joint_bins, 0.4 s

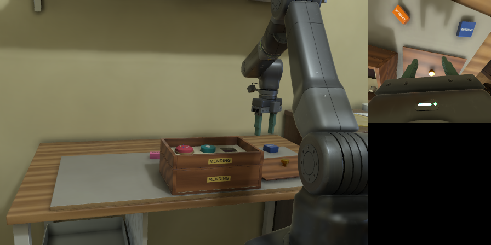R joints 26 47 66 0 67 -31, 565 -316 125, 0 1 -100, 9 -100 -1, 62. Torso joints 453. Base. Camera -307 580 421, 82 -52 -22, -53 -85 4

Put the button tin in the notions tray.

142 170 63 127 150 134 144 128 128 128 128
